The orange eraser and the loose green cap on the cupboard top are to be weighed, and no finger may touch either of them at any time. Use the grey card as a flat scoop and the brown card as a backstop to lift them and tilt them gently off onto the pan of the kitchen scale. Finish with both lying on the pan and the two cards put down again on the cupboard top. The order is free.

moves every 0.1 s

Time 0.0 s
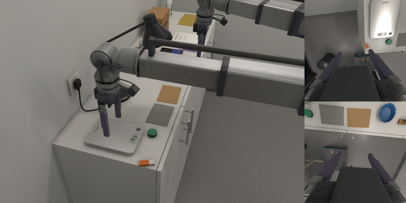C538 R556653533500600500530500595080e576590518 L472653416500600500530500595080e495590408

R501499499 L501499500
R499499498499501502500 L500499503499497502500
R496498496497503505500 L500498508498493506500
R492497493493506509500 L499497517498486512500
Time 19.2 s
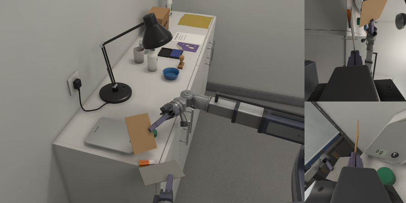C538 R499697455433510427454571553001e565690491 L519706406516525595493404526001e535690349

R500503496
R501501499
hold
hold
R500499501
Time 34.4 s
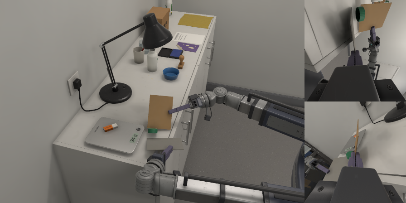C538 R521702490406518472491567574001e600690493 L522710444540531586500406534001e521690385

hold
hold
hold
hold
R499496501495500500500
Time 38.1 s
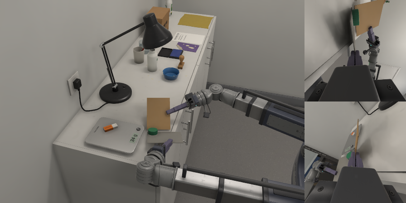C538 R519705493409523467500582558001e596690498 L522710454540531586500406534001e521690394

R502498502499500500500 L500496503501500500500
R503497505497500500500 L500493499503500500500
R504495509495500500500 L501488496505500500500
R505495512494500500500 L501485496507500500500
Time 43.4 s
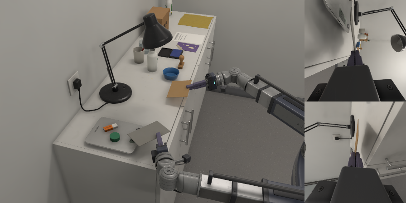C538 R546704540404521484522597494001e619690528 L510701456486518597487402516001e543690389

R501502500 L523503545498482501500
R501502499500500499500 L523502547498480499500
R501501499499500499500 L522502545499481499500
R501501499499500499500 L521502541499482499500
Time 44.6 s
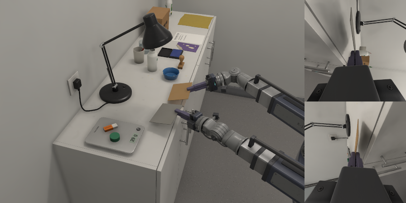C538 R547707539405527483528596493001e619690528 L530704495437521575479403511001e586690430

R500502499500500499500 L506499511500496500500
R501502499500500499500 L506500511500495500500
R501502499500500499500 L507500512500494499500
R501502499499500499500 L507501512500494499500
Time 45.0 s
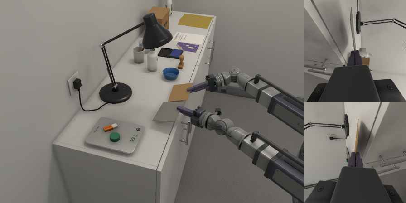C538 R547708539406529483530595493001e620690528 L533704500433522571478403509001e590690436

R500502499499500499500 L507502512500494498500
R500502499500500499500 L506507508499495496500
R501501499500500499500 L506511504499497494500
R501501499 L505511501498499494500
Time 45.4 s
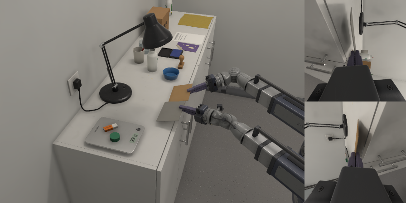C538 R548709539406530483532594492001e619690528 L536707504429526565473404509001e594690442

R500500499500500499500 L504509500498500495500
R500500499 L502505499
hold
hold
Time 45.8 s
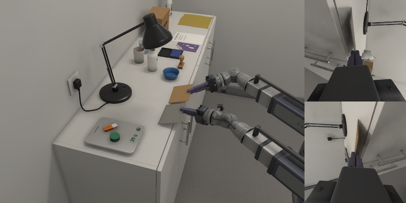C538 R548710539406531483533594492001e619690528 L537710504430531565468406511001e594690443

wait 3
L499499498
R499499499
hold
hold
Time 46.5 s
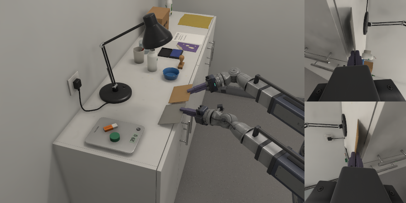C538 R548710539406531483533594492001e619690528 L536710504430531565468406511001e594690442

hold
R500499499500500500540 L500499499500500500540
R500499499500500500540 L500499499500500500540
R500498499500500500540 L500499499500500500540
R500498499500500500540 L499499499501500500540
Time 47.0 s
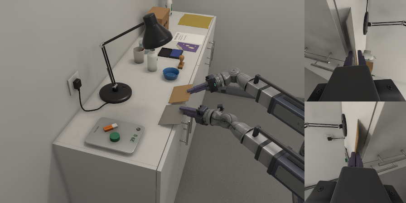C538 R548710539406531483533594492004e619690528 L537710504430531565468406511018e594690442

R500499499500500500540 L499499500501500500540
R500499499500500500540 L500499500500500500540
R500499499500500500540 L500499499500500500540
R500499499500500500540 L500499499500500500539
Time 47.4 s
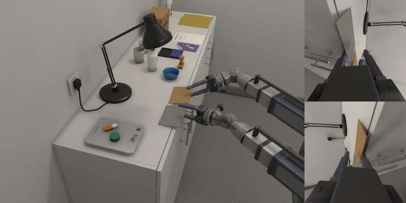C538 R548710539406531483533594492040e619690528 L536710504430531565468406510054e594690442

R500499499500500500540
R500499500500500500535
hold
hold
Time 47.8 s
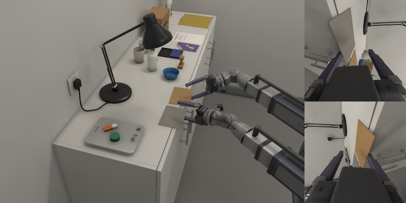C538 R548710539406531483533594491076e619690528 L536710504430531565468406510080e594690442

hold
hold
R502499498 L503499498
R507499497 L508499497
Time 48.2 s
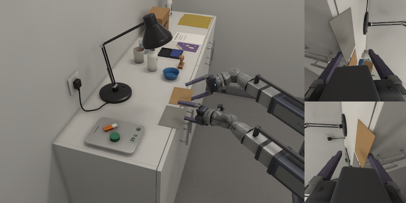C538 R548710539406531483533594491079e620690528 L537710504430531565468406510080e594690442

R514497494501500501500 L514498495500500501500
R520494492502499503500 L520495493500500503500
R518489492504498506500 L519489493500501507500
R510481494506498510500 L512481496500502511500
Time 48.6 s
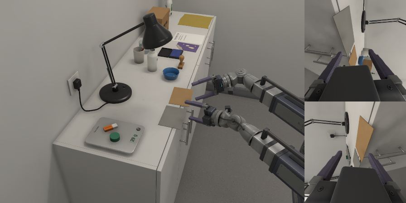C538 R555707536405526483527596496079e626690525 L545707501429526566475404511080e601690439

R496480498507498510500 L497481501500502512500
R479485503506498508500 L480486505500502509500
R466493507 L466493507499501505500
R461499509502500500500 L460499507
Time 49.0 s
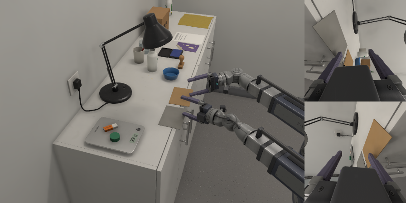C538 R546702538403518482518598503079e621690527 L535702504428519567486402513080e596690440

R466504507501500498500 L465503505499500499500
R478507504501500496500 L476507503498500497500
R489508502501500496500 L488508502497500497500
R495506500501500497500 L495506501498500498500
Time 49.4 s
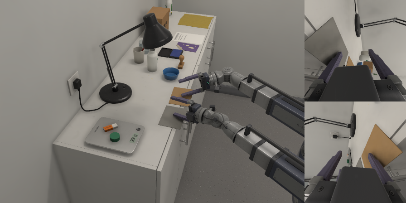C538 R538705540404523482523597504079e612690530 L527705506429523566483403516079e586690444

R495503500500500498500 L496504501499500498500
R492503502 L492503502
R485502504 L485502504
R478502507 L478502506
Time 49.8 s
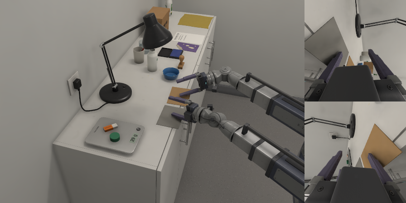C538 R534705541405524482524597504078e609690531 L524705506429524566482403516078e583690445

R473502509 L472502508
R471502510 L470502508
R473502509 L474502507
R479502506 L480502505
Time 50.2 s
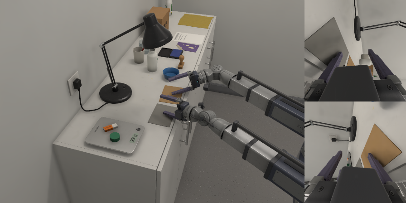C538 R525705544405524482524597504078e600690536 L514705509429524567482403516078e575690448

R487502504 L486502503
hold
hold
hold
R498494501500501503500 L498495500501500503500
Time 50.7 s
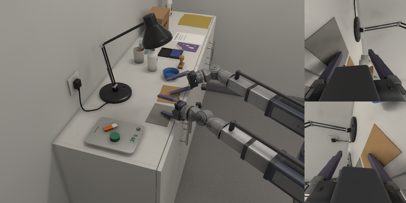C538 R523705545405524482524597504078e598690536 L512705510429524567482403516078e572690449

R500488501500501506500 L500488498503500505500
R507487499500500506500 L506487496504499504500
R516489496499500504500 L515490494503499503500
R525489493499500504500 L525490492502499503500
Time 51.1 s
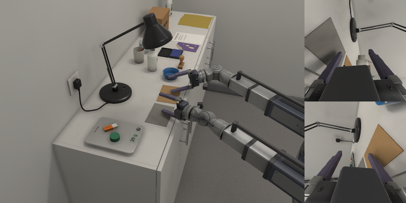C538 R525702544403518482517598503079e601690536 L514702509428518567487402512080e576690448

R533487490499500505500 L532489488503500504500
R538486488499500506500 L536487487504500504500
R536486488499500506500 L536486488504500504500
R528489490500500505500 L528488491504500503500
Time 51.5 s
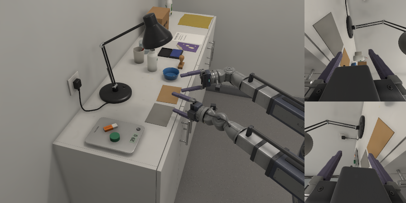C538 R540697540402510482510600501079e615690530 L529697504427511567492401507080e589690442

R518493493500500503500 L518491493503501502500
R509496496 L508495496
hold
hold
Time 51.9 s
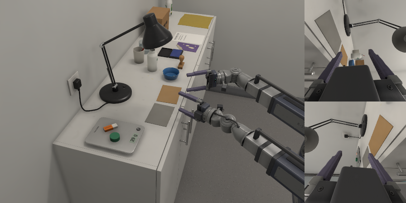C538 R545695539402507482507600501079e620690528 L534695502427507568494400505080e593690439

L500499500500500500500
hold
hold
hold
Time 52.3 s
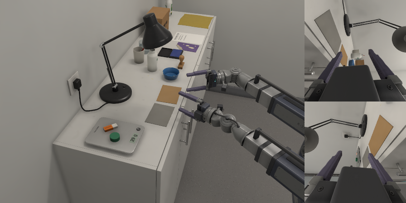C538 R545695539402507482507600501079e620690528 L534695502427507568494400505080e593690439

hold
hold
hold
hold
